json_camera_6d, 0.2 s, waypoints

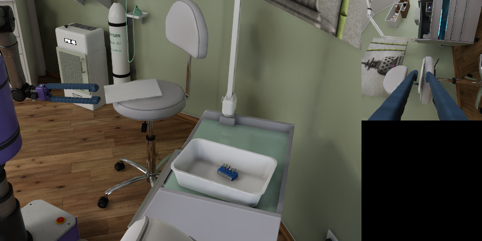R -449 -139 2003, 99 4 -13, 3 86 51, 40. Camera 1561, 1 -87 -50
{"arm": {"position": [-0.449, -0.139, 2.003], "rotation": [-0.134, 0.505, -0.852, 0.028, 0.862, 0.507], "gripper": 0.040}}

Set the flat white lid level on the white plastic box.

{"arm": {"position": [-0.436, -0.137, 2.002], "rotation": [-0.130, 0.516, -0.846, 0.028, 0.855, 0.518], "gripper": 0.038}}
